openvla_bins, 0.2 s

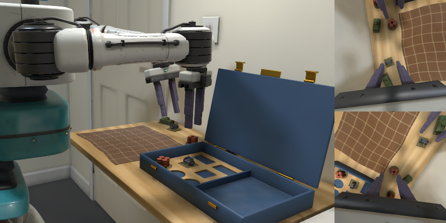R 83 36 1096, -4 97 22, 57 -16 80, 47. L 12 0 1270, 20 98 9, -83 22 -51, 45. Base. Camera 364, 3 -97 -23

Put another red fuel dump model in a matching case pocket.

129 134 141 129 135 129 94 124 121 155 125 99 125 89 128 128 128
